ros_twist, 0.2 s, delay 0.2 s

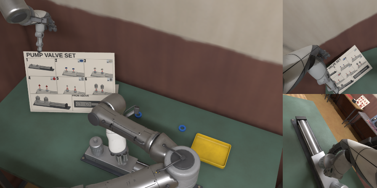R 460 -351 134, 24 6 -97, -94 -24 -25, 47, tips 14 20 134, 26 83 135, 7 84 135, -11 47 60. L 695 -45 480, 0 0 -100, -100 0 0, 104, tips 9 10 133, 25 -112 135, 6 -113 135, -11 -113 131. Camera -149 -529 1227, 64 10 -76, 15 -99 -1

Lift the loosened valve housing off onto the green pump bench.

right_twist: {linear: {x: 0.013, y: -0.025, z: 0.133}, angular: {x: 0.01, y: 0.02, z: -0.20}}
right_gripper: {position: 0.033}
right_thumb: {thumb_x: 0.000, thumb_y: 0.000, thumb_z: 0.000}
right_index: {index_x: 0.000, index_y: 0.000, index_z: 0.000}
right_middle: {middle_x: 0.000, middle_y: 0.000, middle_z: 0.000}
right_ring: {ring_x: 0.000, ring_y: 0.000, ring_z: 0.000}
left_twist: {linear: {x: -0.003, y: 0.000, z: 0.001}, angular: {x: 0.00, y: 0.00, z: 0.00}}
left_gripper: {position: 0.104}
left_thumb: {thumb_x: 0.000, thumb_y: 0.000, thumb_z: 0.000}
left_index: {index_x: 0.000, index_y: 0.000, index_z: 0.000}
left_middle: {middle_x: 0.000, middle_y: 0.000, middle_z: 0.000}
left_ring: {ring_x: 0.000, ring_y: 0.000, ring_z: 0.000}
